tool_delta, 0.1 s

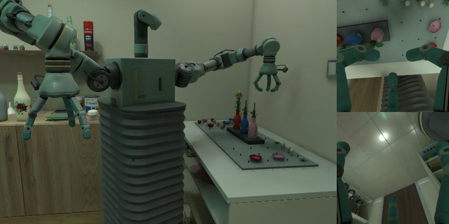R -274 171 645, 0 100 0, 83 0 56, 142, tips 0 -82 147, 71 41 147, -71 41 147. L 523 141 1351, 0 100 0, 53 0 -85, 47, tips 0 32 132, 27 -15 133, -27 -16 133. Base. Camera 451, 0 19 98, 100 -1 0

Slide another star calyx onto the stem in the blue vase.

R500500500 L510501507t500500500i500500500m500500500 B500500500
